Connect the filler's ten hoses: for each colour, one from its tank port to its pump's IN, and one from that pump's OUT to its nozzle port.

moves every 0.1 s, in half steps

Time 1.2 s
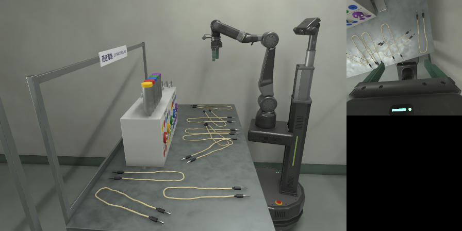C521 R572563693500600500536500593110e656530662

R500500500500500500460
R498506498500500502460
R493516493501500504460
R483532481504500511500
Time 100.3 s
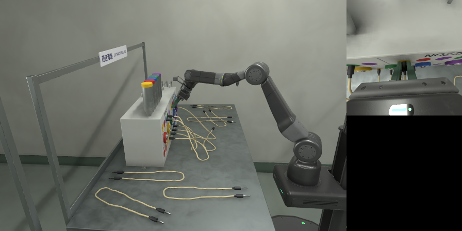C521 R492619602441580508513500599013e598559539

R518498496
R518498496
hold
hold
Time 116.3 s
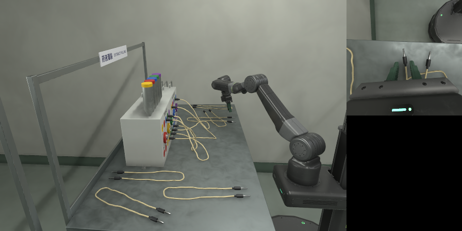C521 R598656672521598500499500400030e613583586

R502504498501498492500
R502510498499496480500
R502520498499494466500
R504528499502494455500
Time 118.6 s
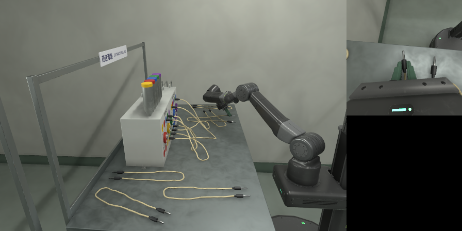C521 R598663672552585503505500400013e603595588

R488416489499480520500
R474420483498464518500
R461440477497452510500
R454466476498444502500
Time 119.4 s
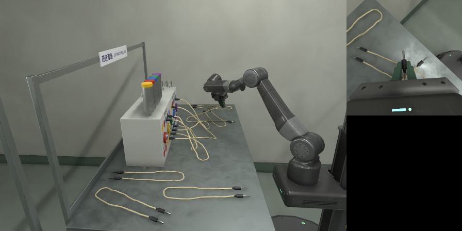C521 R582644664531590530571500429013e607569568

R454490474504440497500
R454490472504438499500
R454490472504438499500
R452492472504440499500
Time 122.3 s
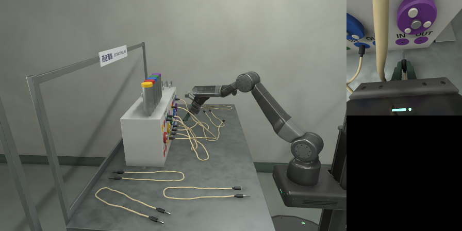C521 R511657641443582507513500599013e596575565

R494488499503500504500
R486484500503500506500
R482486500501500504500
R480492501500500502500
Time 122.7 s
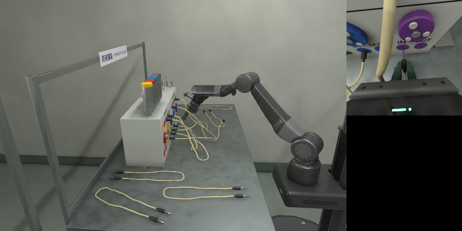C521 R508655641440580508513500599013e595576565

R480496501
R486494500
hold
hold
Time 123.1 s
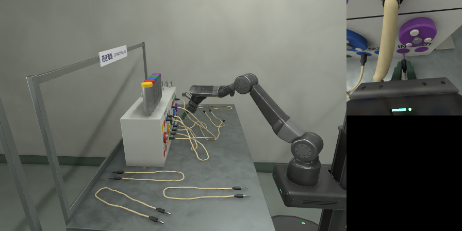C521 R505655641440580508513500599013e594578566

R490496499
R478496501500502502500
R474496501501502504500
R472496504501500506500
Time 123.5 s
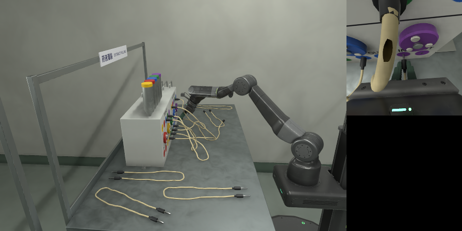C521 R503655642440579508513500599013e592580566

R466494505501500508500
R464494505
R456494506503502504500
R450494507
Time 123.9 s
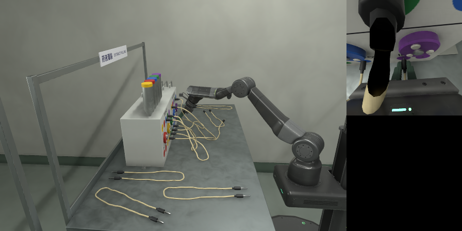C521 R499655642439579507512501599013e590583567

R456494506505502509500
R468494504504502512500
R468494504503502508500
R472494504503502504500
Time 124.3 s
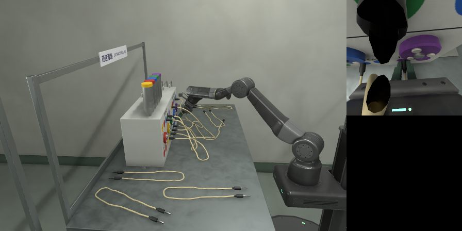C521 R498655642439579507512501599013e589584567

R490494501502502500500
R510494499502502498500
R514494496
hold
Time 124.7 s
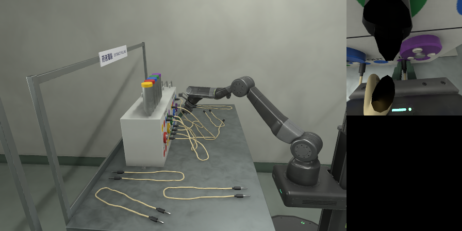C521 R498655642439578508513500599013e590582566

R509494495499500496500
hold
hold
R512494496499500496517
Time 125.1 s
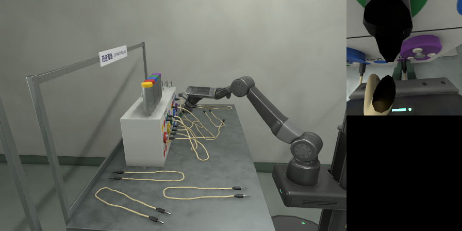C521 R498655642439579508514500599013e590582566

hold
hold
hold
hold
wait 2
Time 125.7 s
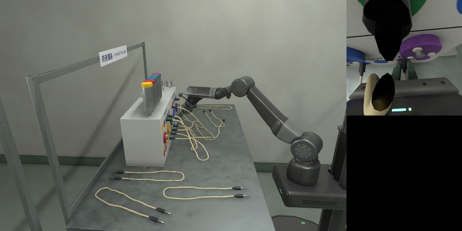C521 R499655642439579508514500599028e591581566

hold
R502500498
R510492497
R524480495499500496500
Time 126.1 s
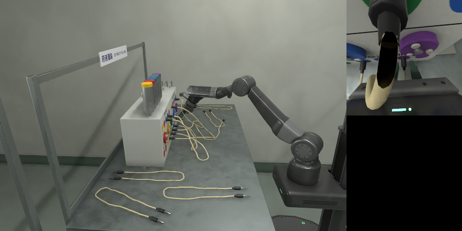C521 R500655642439579508514500599030e591580566

R548462494499500494500
R567448491499502494500
R585440490499510492500
R594444493499520490500
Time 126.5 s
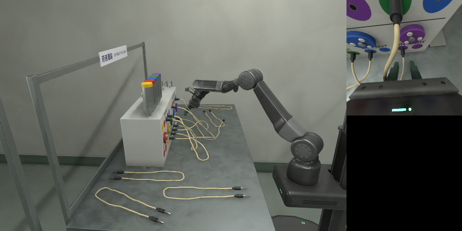C521 R514644641443582510517500599030e600570562

R593458502496534488500
R586476507496546488500
R576490512496554488500
R569500515494558489500
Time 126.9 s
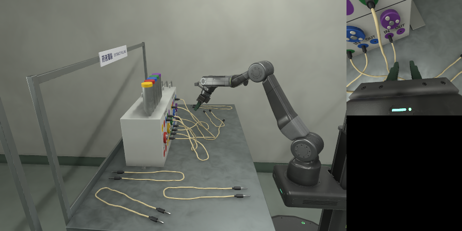C521 R533638642456586524547500588030e609559555

R565506517492560489500
R565506517493560491500
R567504517493560493500
R567504515491560493500
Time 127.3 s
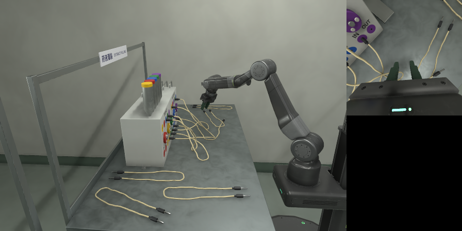C521 R548640647475591534582500558030e611558553

R567504515489560493500
R567504517489562495500
R567504517490562497500
R565504515490560499500
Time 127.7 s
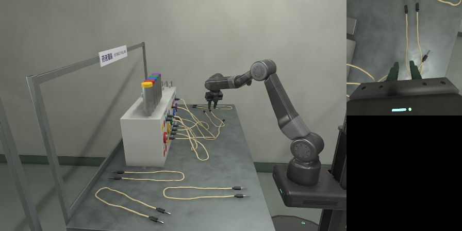C521 R562641651495594533599500515030e611559556

R567504515490560499500
R567506515488560500500
R567510515488560502500
R563518516490556503500
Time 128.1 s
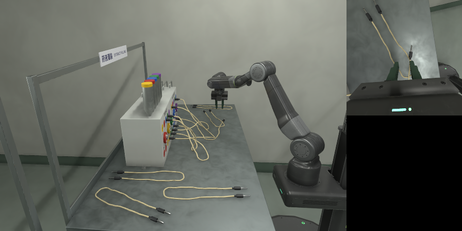C521 R577643655508597524595500469030e613561562

R550540511492544503500
R533556506496530503500
R516550502498514502500
R506534497
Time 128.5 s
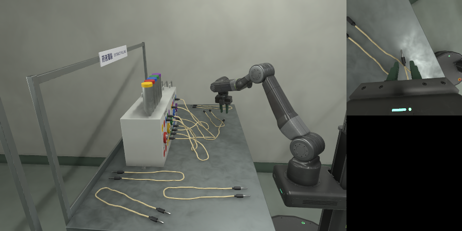C521 R584654657511598517585500447030e614565567

R502516498500500500500
hold
hold
hold
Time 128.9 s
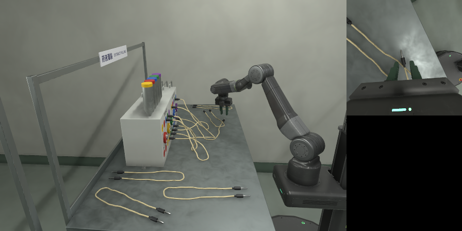C521 R584656657511598517584500446030e613566568

R503502504507496495500
R506510511517492490500
R507520521528486484500
R508526529538482481500
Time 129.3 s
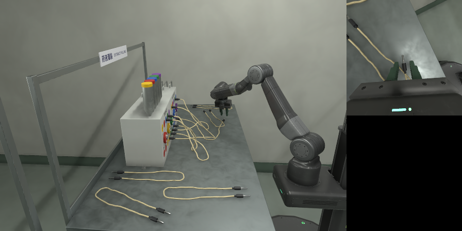C521 R585659661518592534588500453030e612566567

R508534527540482481500
R507538521534484485500
R502536512519490493500
R500526502
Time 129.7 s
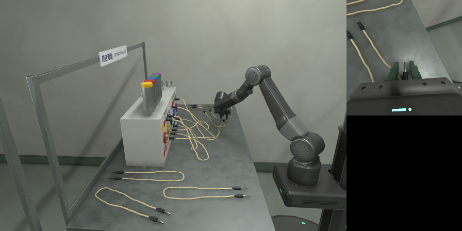C521 R586667665522582552592500461030e609568567

R499512490502500500500
R495502480
R490498473
R490498469
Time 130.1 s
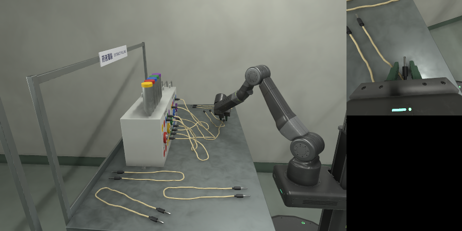C521 R584669661522582553592500461030e608567566

R490498473
R493498479
R498498486
hold
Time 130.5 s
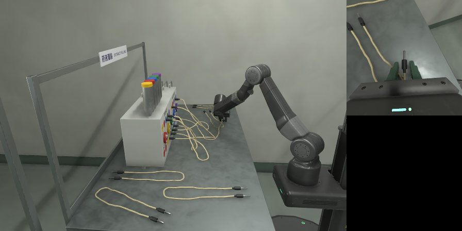C521 R583669657522582553592500461030e608566564

hold
hold
R500498500500500500470
hold
R502498498
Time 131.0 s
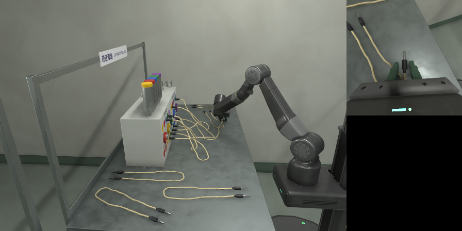C521 R583669657522582553592500461030e608566564

hold
hold
hold
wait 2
R502486498
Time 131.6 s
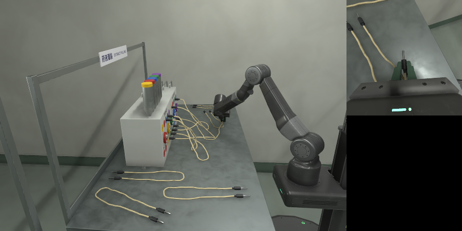C521 R583669657522582553592500461013e608566564

R500468498
R497438494500498500500
R494416487500494500500
R480410468500482500500
